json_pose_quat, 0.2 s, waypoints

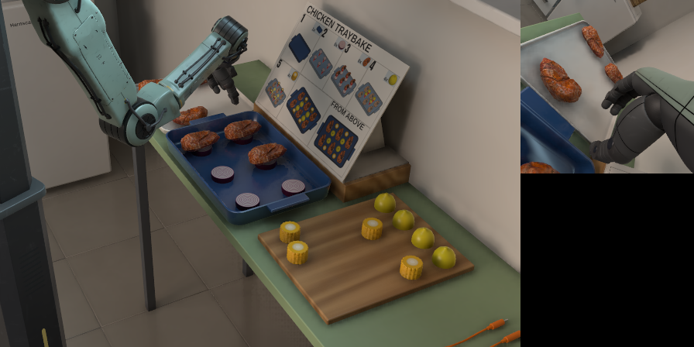R 671 114 940, 32 -12 -94, 33 94 -1, 60, tips 20 17 149, 31 96 150, 8 95 150, -13 48 80. Base. Camera -662 -1079 1900, 64 52 -56, 64 -77 2
{"arm": {"position": [0.671, 0.114, 0.940], "rotation": [0.168, 0.165, 0.971, -0.032], "gripper": 0.060, "thumb": [0.020, 0.017, 0.149], "index": [0.031, 0.096, 0.150], "middle": [0.008, 0.095, 0.150], "ring": [-0.013, 0.048, 0.080]}, "base": [0.000, 0.000, 0.000]}

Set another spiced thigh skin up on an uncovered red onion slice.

{"arm": {"position": [0.694, 0.161, 0.940], "rotation": [0.172, 0.161, 0.971, -0.030], "gripper": 0.061, "ring": [-0.013, 0.048, 0.079]}, "base": [0.000, 0.000, -0.001]}
